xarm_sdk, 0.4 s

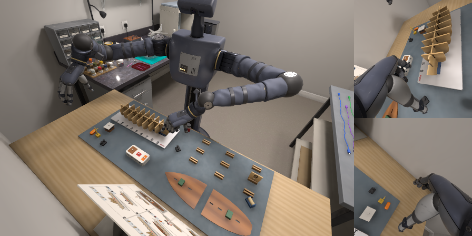R 618 -304 234, 0 0 -100, 100 0 0, 96, tips 15 -12 123, 21 106 124, 4 106 125, -13 107 122, -28 104 102. L 490 105 112, 5 -7 -100, -52 85 -9, 70, tips 15 12 123, 15 -104 124, 7 -43 74, -10 -40 66, -21 -39 59. Base. Camera 963 327 671, -67 -30 -67, -45 89 6
right.set_servo_cartesian([617.9, -304.1, 234.3, -180.0, 0.0, 90.0])
right.set_gripper_position(850)
right.move_thumb(15.0, -12.1, 123.1)
right.move_index(21.1, 105.7, 124.2)
right.move_middle(4.0, 106.3, 125.3)
right.move_ring(-12.5, 106.7, 121.6)
right.move_little(-28.2, 104.4, 102.2)
left.set_servo_cartesian([490.0, 105.5, 112.0, -174.9, 0.4, -148.3])
left.set_gripper_position(623)
left.move_thumb(14.8, 11.8, 123.0)
left.move_index(15.2, -103.8, 124.3)
left.move_middle(6.6, -43.2, 74.3)
left.move_ring(-9.5, -40.5, 65.6)
left.move_little(-21.4, -39.4, 59.1)
base.move(0.0, 0.0, 0.0)

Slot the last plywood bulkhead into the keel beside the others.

right.set_servo_cartesian([617.8, -304.0, 234.4, -180.0, 0.0, 90.0])
right.move_thumb(14.9, -12.0, 123.1)
left.set_servo_cartesian([491.4, 159.2, 109.2, -175.4, 0.4, -128.8])
left.set_gripper_position(415)
left.move_thumb(14.8, -5.1, 124.2)
left.move_index(15.2, -89.1, 125.6)
left.move_middle(6.6, -43.2, 74.2)
left.move_ring(-9.5, -40.4, 65.0)
left.move_little(-20.7, -39.5, 59.3)
